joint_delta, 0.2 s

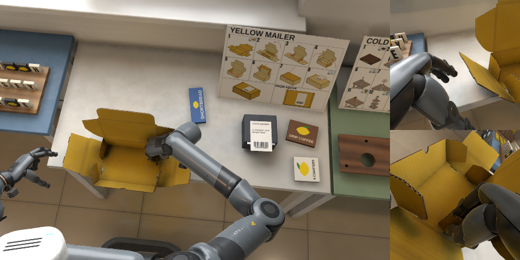R joints 38 52 -59 105 87 -54 -45, 471 -78 34, -4 1 -100, -1 100 1, 0, tips 18 40 122, 24 55 124, 6 51 122, -14 43 56. L joints -44 77 -9 130 17 -5 76, 376 277 93, 10 -54 -84, -99 -4 -10, 90, tips 17 7 124, 28 -100 125, 6 -100 125, -13 -40 67. Torso joints 629. Base. Camera 88 -239 1298, 37 3 -93, 10 -99 1

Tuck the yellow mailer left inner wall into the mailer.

R504482493463513489486500t504532483i499482491m500485492r500500501 L567481426469504504486499t500500500i500500500m500501500r500500500 T499 B500500500
